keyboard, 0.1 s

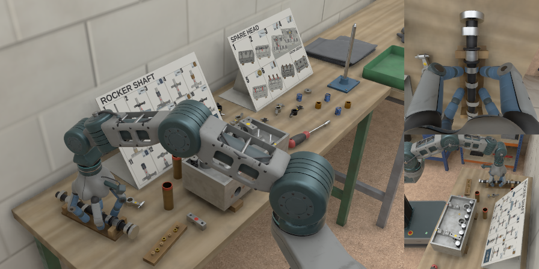R -292 873 880, 0 100 0, -97 0 -23, 55, tips 0 -37 157, 37 0 158, 0 37 157, -37 0 158. Base. Camera 908, -1 57 82, 100 1 0

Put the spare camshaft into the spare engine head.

> x23 thumb 0 4 0 index -4 0 0 middle 0 -4 0 ring 4 0 0
